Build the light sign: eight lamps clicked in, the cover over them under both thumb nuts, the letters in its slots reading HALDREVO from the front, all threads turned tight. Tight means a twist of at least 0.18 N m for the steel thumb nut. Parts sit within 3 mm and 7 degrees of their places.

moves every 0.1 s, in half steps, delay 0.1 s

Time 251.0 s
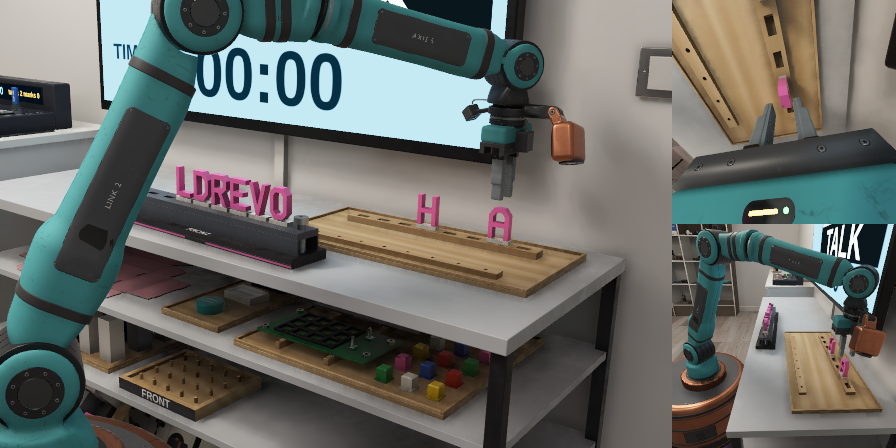C515 R575582600500600500559500581026

hold
hold
hold
R497510500
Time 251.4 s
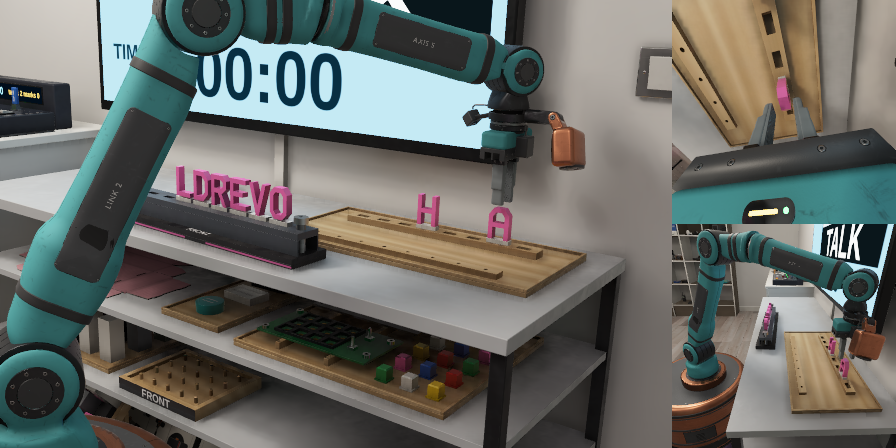C515 R575584600500600500559500581026

R497524500
R499544502
R499558502
R497566500
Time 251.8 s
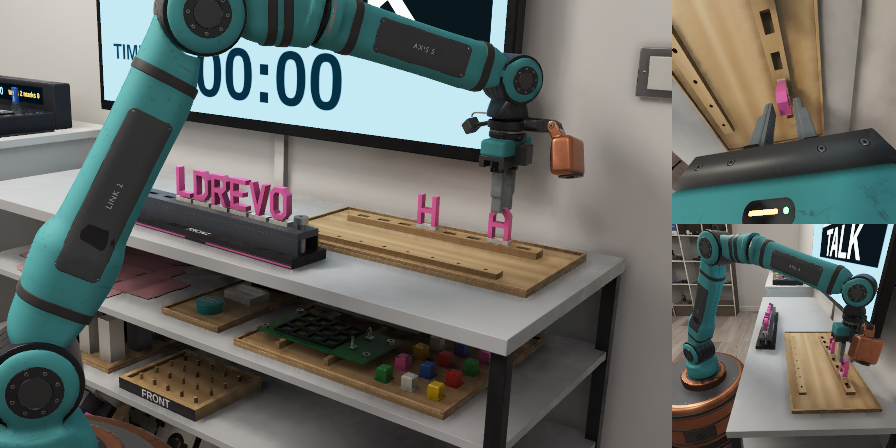C515 R575589600500600500559500581026

R497564500
R497554500
R498540499
R498522499
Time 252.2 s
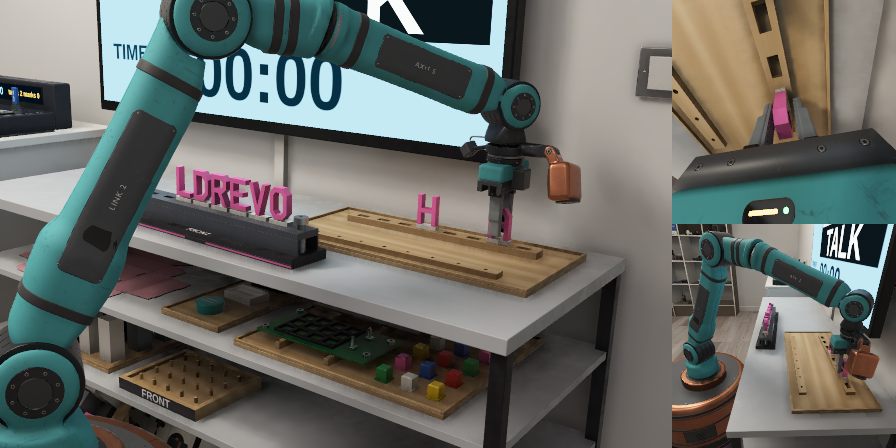C515 R575600601500600500559500581026

hold
hold
R497498500500500500474
hold
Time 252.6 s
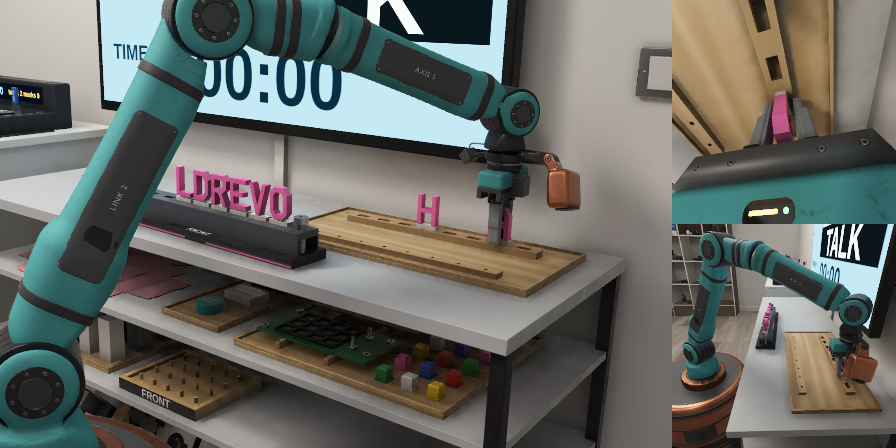C515 R575602600500600500559500581026

hold
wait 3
R500480500
R497460500
R493434502
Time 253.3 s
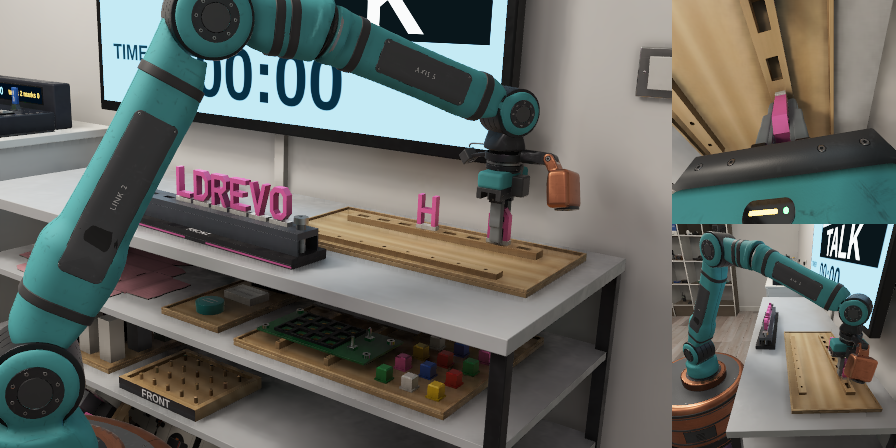C515 R575601601500600500559500581014

R485416503
R466408506
R450408510
R425416515
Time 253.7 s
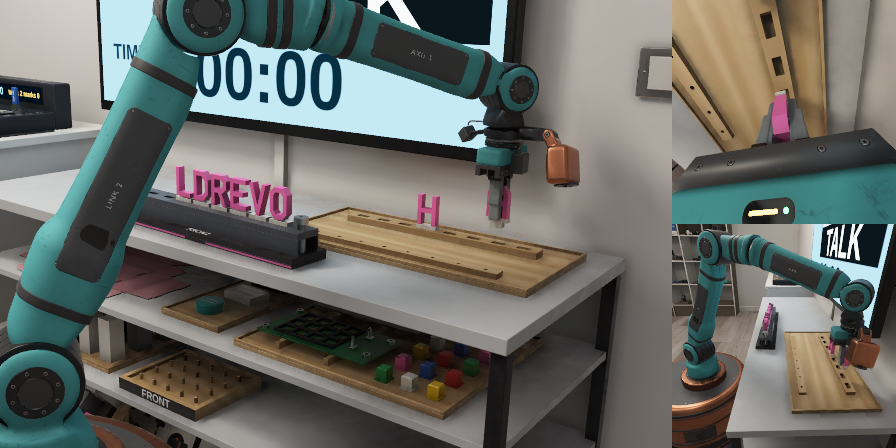C515 R573589601500600500559500581014

R409426520500502500500
R394438523
R383446524
R373456526
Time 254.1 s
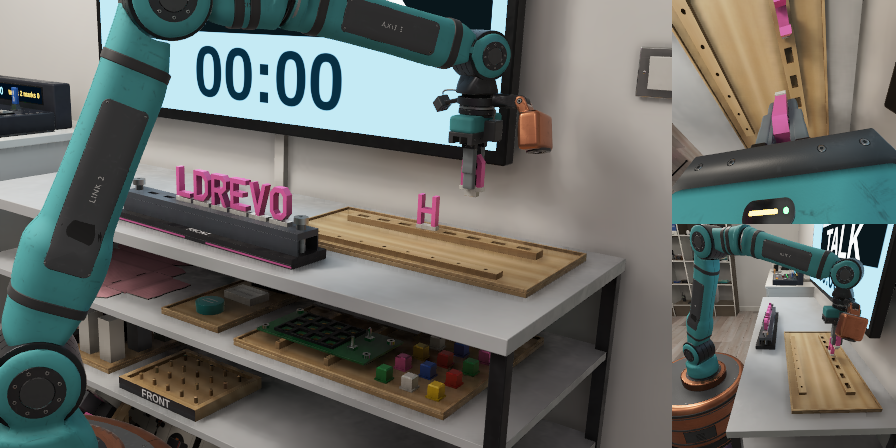C515 R557576604500600500559500580014

R366462528
R359470530
R353474530502502501500
R349480532
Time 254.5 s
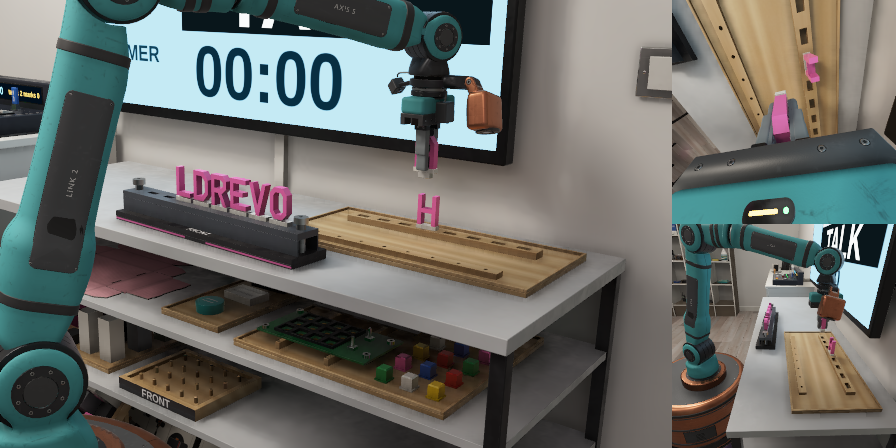C515 R538571608501600500559500580014

R345484531
R341488533
R338492533
R335494533
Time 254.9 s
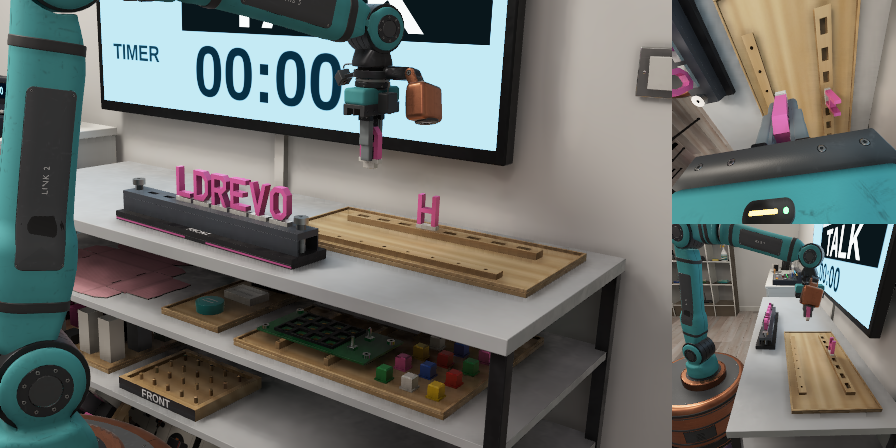C515 R509568614501600500560500580014

R334496535500502500500
R335498533
R338498533
R344500532
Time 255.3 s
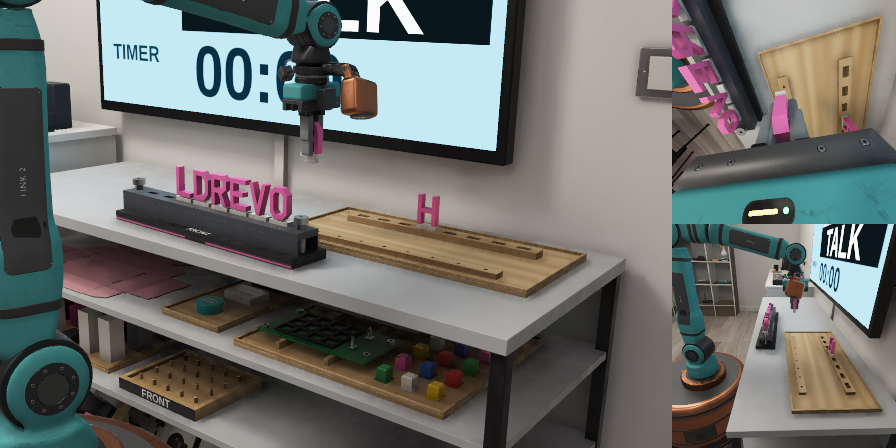C515 R485568619501600500561500579014

R347500532500502503500
R352500532
R356500530
R362500530
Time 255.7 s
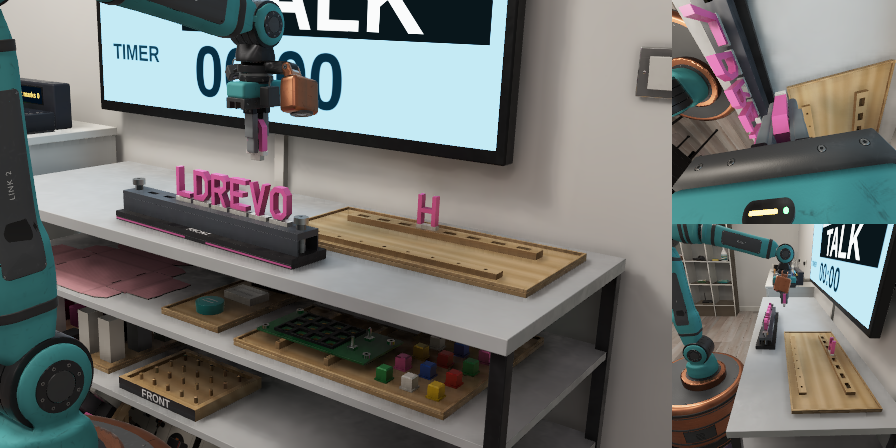C515 R459568624501600499562500579014

R366502528
R373504526
R379504525
R386508523
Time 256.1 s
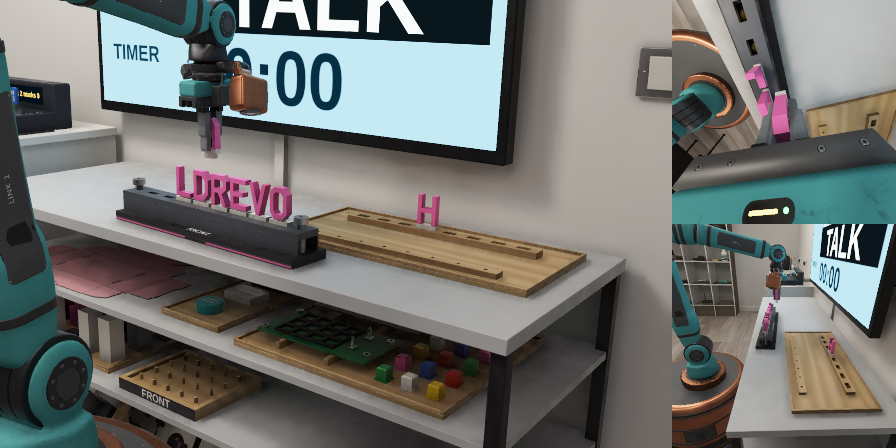C515 R437569629501600499562500579014

R398514521502502501500
R427534514
R459554508
R483570504
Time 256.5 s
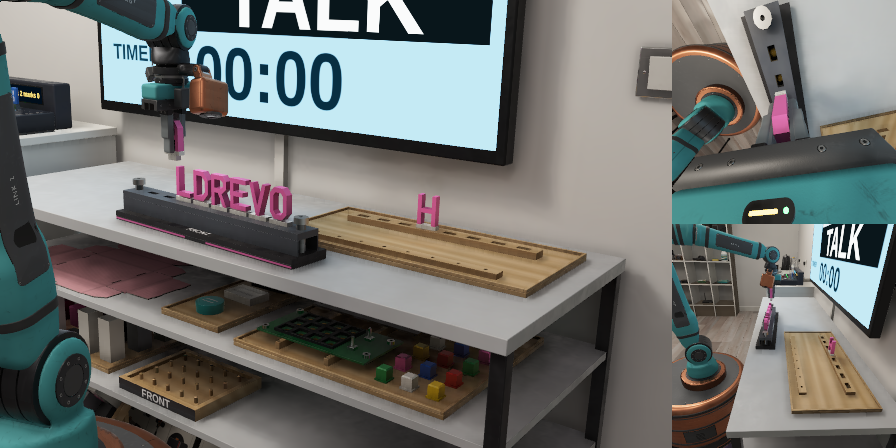C515 R420571632501600500562500578014

R496574502
R497564500
R498548499
R498528499
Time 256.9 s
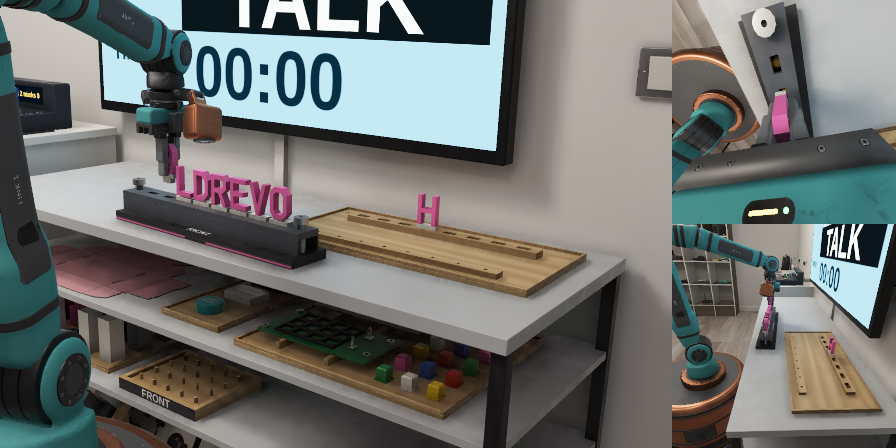C515 R418583632500600500562500578014

R500514497
R500506497
hold
hold
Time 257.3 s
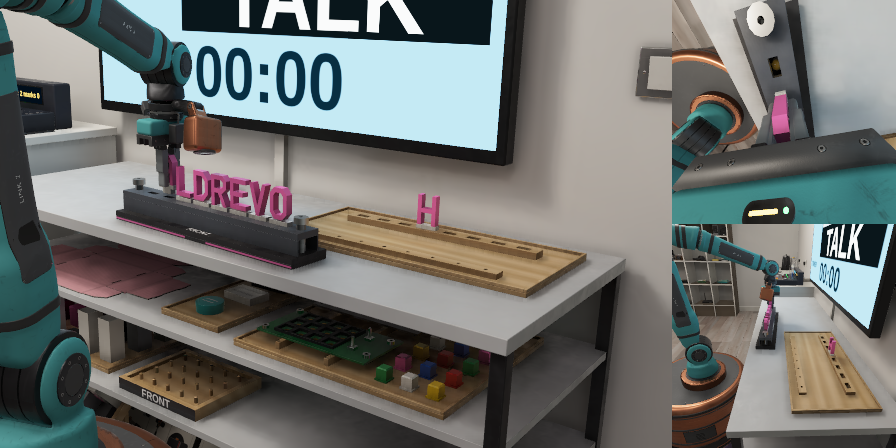C515 R418588632500600500562500578014

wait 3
R500502497
R500508497500498500500
R500512497
R500514497
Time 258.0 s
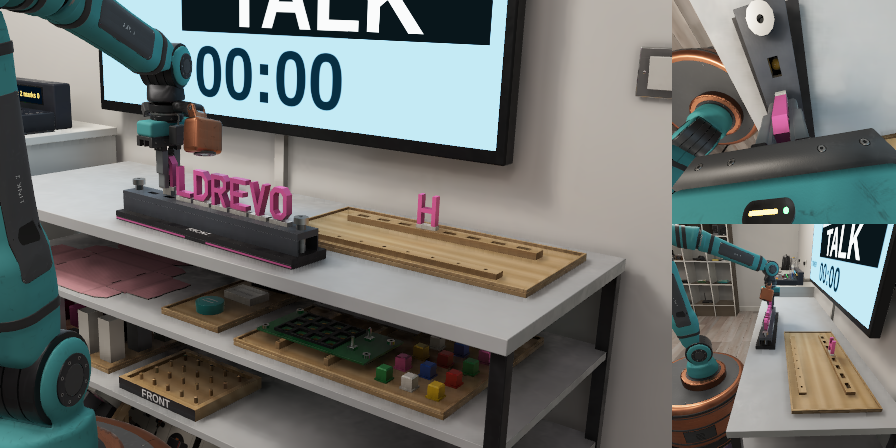C515 R418588632500600500562500578014

R500516497
R498518499
R498514499
hold
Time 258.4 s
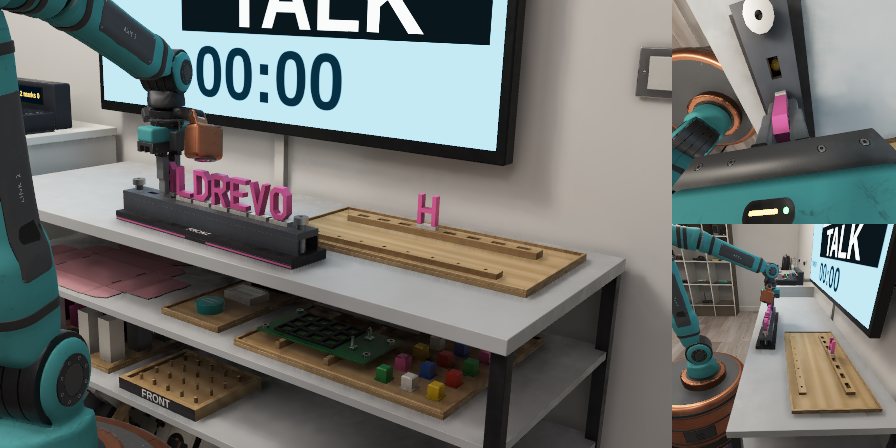C515 R418591632500600500562500579014

hold
hold
hold
R498500499500500500514
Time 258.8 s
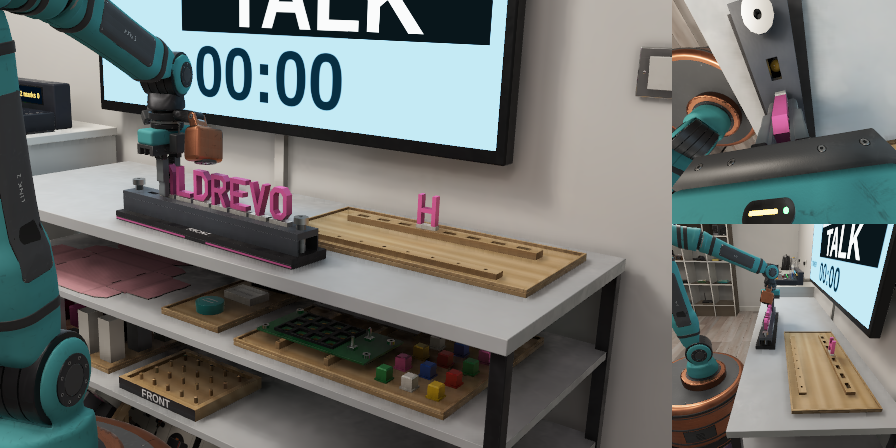C515 R418592632500600500562500579014

hold
hold
hold
R500488497
R500472497
